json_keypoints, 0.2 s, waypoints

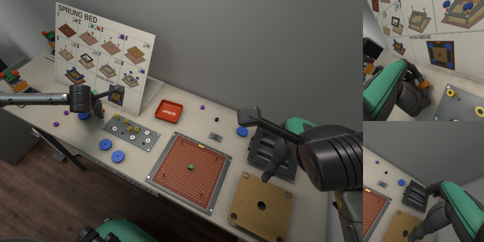R 494 -245 240, 0 0 -100, 100 0 0, 96, tips 15 -12 123, 21 106 124, 4 106 125, -13 107 122, -28 104 102. L 456 306 21, 0 0 -100, -53 -85 0, 2, tips 18 -33 106, 18 -58 108, 7 -44 65, -10 -41 57, -21 -40 52. Base. Camera 240 -152 603, 49 26 -83, 52 -85 4
{"right": {"points": [493.9, -244.9, 360.2, 435.8, -244.9, 240.2, 551.8, -245.0, 240.1], "thumb": [14.9, -12.0, 123.1], "index": [21.1, 105.6, 124.2], "middle": [3.9, 106.3, 125.3], "ring": [-12.6, 106.7, 121.6], "little": [-28.2, 104.3, 102.2]}, "left": {"points": [455.8, 305.4, 140.7, 450.0, 296.4, 20.6, 461.9, 315.2, 20.7], "thumb": [17.9, -33.5, 106.1], "index": [18.3, -58.1, 107.9], "middle": [6.7, -43.6, 64.6], "ring": [-9.7, -41.0, 57.4], "little": [-21.3, -40.2, 51.9]}, "base": [0.0, 0.0, 0.000]}

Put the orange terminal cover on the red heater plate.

{"right": {"points": [494.1, -245.2, 360.1, 436.0, -245.2, 240.1, 552.0, -245.3, 240.0]}, "left": {"points": [474.2, 227.7, 182.0, 467.1, 221.4, 62.0, 480.8, 236.0, 62.0], "thumb": [17.9, -38.2, 103.6], "index": [19.4, -52.1, 104.3], "middle": [6.7, -44.6, 63.2], "ring": [-9.7, -41.2, 56.9], "little": [-21.1, -40.5, 51.3]}}
